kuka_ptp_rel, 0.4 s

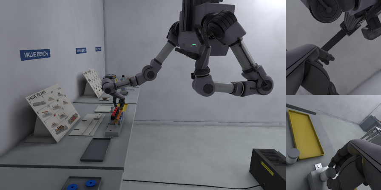R joints 28 10 47 -9 -108 149, 422 -436 73, 0 1 -100, -92 -39 0, 19, tips 11 28 124, 22 65 125, 5 59 124, -12 42 56, -28 39 51. L joints -40 11 137 7 69 5, 244 277 573, 76 -17 62, 61 -13 -78, 96, tips 15 12 123, 26 -105 124, 5 -106 125, -16 -106 122, -40 -102 103. Torso joints 668. Base. Camera 659 1066 545, -27 -93 -24, -96 27 1

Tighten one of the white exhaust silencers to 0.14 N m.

R: PTP_REL {A1 -10.46, A2 -2.40, A3 14.56, A4 -13.74, A5 8.29, A6 -26.20}
R: GRIP(36.2)
R: SET_thumb({thumb_x 3.3, thumb_y -5.1, thumb_z 1.0})
R: SET_index({index_x 0.3, index_y 7.0, index_z 0.3})
R: SET_middle({middle_x 0.0, middle_y 15.0, middle_z 1.3})
R: SET_ring({ring_x 0.1, ring_y -1.0, ring_z 4.9})
R: SET_little({little_x 0.2, little_y -1.7, little_z 4.9})
L: PTP_REL {A1 -0.07, A2 -0.01, A3 0.00, A4 -0.02, A5 0.04, A6 0.01}
